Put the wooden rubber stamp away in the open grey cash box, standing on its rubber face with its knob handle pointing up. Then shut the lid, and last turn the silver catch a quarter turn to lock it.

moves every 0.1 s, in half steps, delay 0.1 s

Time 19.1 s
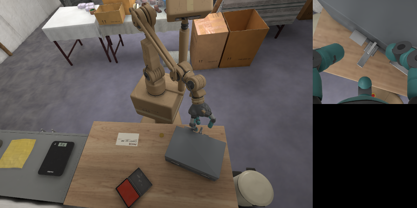C554 R540676338512578438408531522062t500459620i536521619m464521620e476592450

R493500480500494500500
R494498475500494500500
R502498476500496500500
R516500484
R525500489
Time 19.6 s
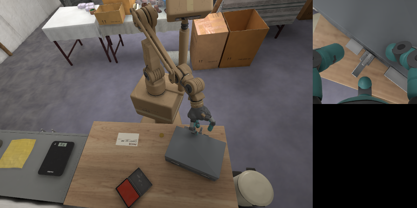C554 R539676333514578439407531518062t500459620i536521619m464521620e478591447

R528500491
R528500488
R523500484
R519498479
R514498476
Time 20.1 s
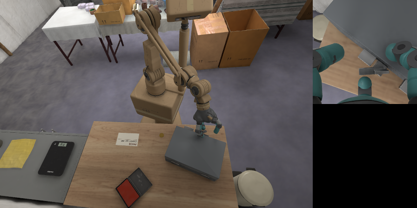C554 R546677329514578439407531518062t500459620i536521619m464521620e482592442

R508498479
R502500485
R501500491
R499500495
hold
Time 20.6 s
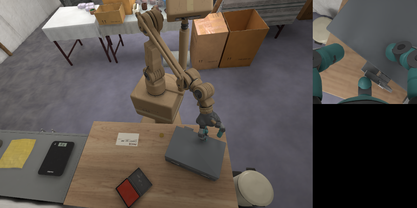C554 R548676324514578439407531518063t500459620i536521619m463521620e484592438

Rm501499500
hold
Rm502499500
hold
R498498496
R497498494
R497500494
Rm503498499
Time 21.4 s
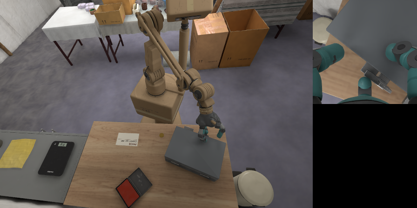C554 R548676324514578439407531518063t500459620i536521619m463521620e485592437

hold
hold
R501500498502500501500
R501500498506502501500
R500500500514506504500
R500502500520508505500
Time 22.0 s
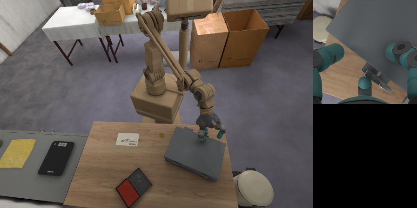C554 R547677323512581443407529522062t500459620i536521619m464521620e485592436

R500504500519508504500
R502506501514506504500
R499506502508504502500m499500500
R500508500i499499500
hold
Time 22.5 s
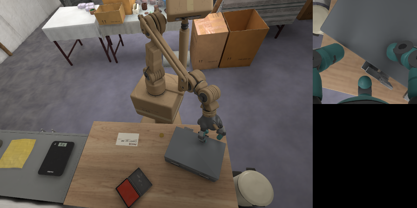C554 R548677323507587451407524529062t500459620i537522619m465520619e488593433

R500508500i498499501
Ri497498501
hold
Rm507496501
Rm506496501
hold
Rm507496500
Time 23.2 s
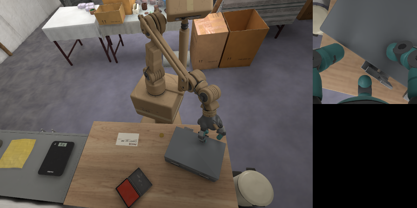C554 R548677323507587451407523528060t500459620i537521620m468518620e488593433

Rm507496500
Rm506496500
Rm507496500
Rm508496499
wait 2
Ri497498500m505497498
Ri499499500m502499499
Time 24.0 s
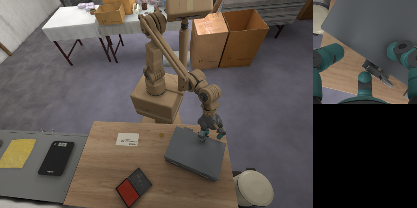C554 R548677324507587451407523529057t500459620i538522620m472516623e488593433

Ri501500500m499500500
Rt500499500
R498508496502500497500t500498500i501501500m499501500
Ri502501501m499501500
Rt500496500i504502501m497502499
Rt500496500i506504501m495503498
Rt500497500i507504501m495503497
Rt500499500i508504501m495503497
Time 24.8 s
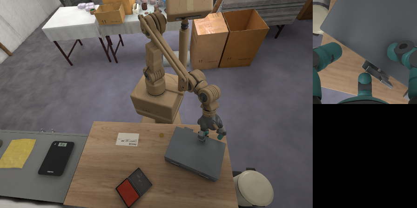C554 R548677323507587451407524529062t500455620i538522619m469518622e488593433

Rt500502500i508504501m495503498
R499496497t500503500i507504502m495503499
R497484501
R491462511497500498500i500500501m498501500
R485446521490500497500i496498500
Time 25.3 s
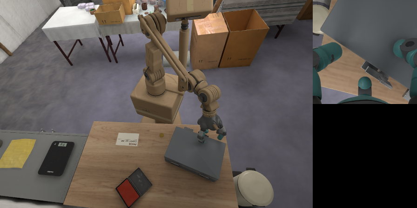C554 R548676323508587452407524529072t500456620i546526620m463521620e487593433

R480442530488500497500i494497499
R478446534488500497500i495497499
R482460527489500498500i495497499
R488476516491500499500i496498500
R496490507
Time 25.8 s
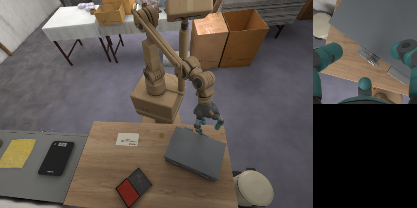C554 R543663330509582444408529526068t500457620i541523620m462522620e478591447

Ri498499500
hold
hold
R503508490498502499500
R506516478497502498500t500503499i496498499m504498499
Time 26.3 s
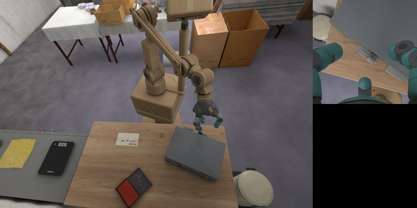C554 R542661331509581442408529526066t500457620i538522620m462522620e477592448

R512528463496504500500t500501500i499499500m501499500
R516534456494504499500t500502500i498499500m502499500
R517542459494504499500t500505499i494497499m506497499
R510542471496504500500t500501500i499499500m501499500
R504532486m499500500
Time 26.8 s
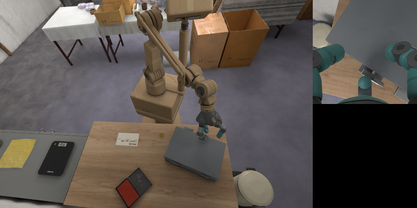C554 R546670321508578438409531528058t500460619i534520619m466520619e484592439

R500520496t500498501i502501501
R500510500
R500506500
hold
hold
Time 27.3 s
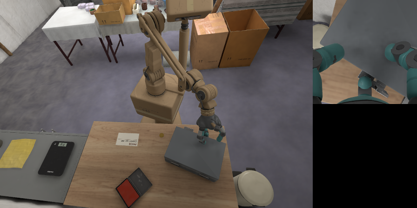C554 R546675320508578438409531528061t500459620i535520620m465520619e486593435

R500502500
Rm499501501
R501502503
R502502508m498501501
R504502514m497502501
R503500518
R501500519
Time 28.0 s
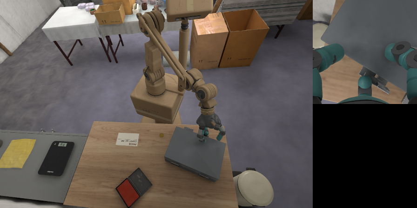C554 R547675322508578438409531528060t500459620i535520620m466520619e486592436

R498500520m496502501
R495500520
R493500519m499500500
R490500517m501499500
R486498515
